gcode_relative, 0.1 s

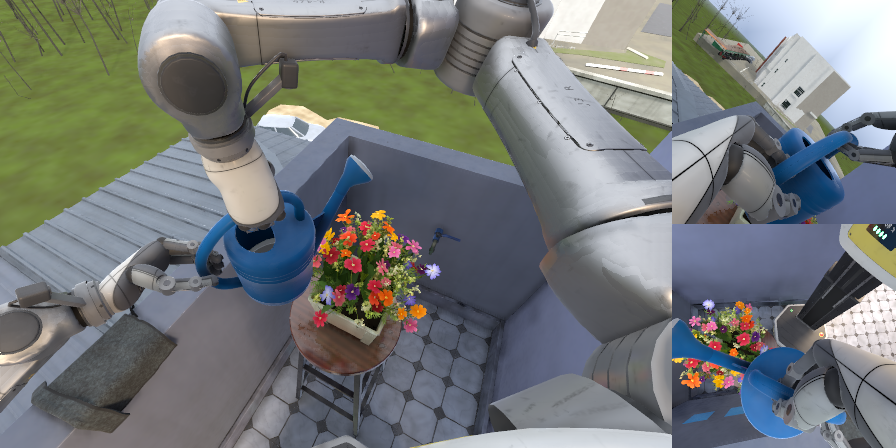R 487 -14 1275, 68 -2 -74, -74 -11 -67, 0, tips 18 47 132, 25 58 135, 6 50 133, -12 55 130. L 447 92 1193, -23 -95 -19, -97 23 5, 19, tips 14 -25 134, 25 -59 136, 6 -60 136, -11 -59 132. Head -17 48. Camera 132 -21 1596, 64 -19 -75, -29 -96 0

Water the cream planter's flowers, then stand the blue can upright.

T1 G91 G1 X0.5 Y-0.7 Z-0.6 A1.4 B0.8 C-0.2 S0.0
T1 M100 (thumb) -1.0 0.1 0.9
T2 G91 G1 X0.5 Y2.3 Z3.0 A1.5 B1.0 C-0.5 S14.3
T2 M100 (index) 0.0 1.6 0.1
T2 M100 (middle) 0.0 1.6 0.1
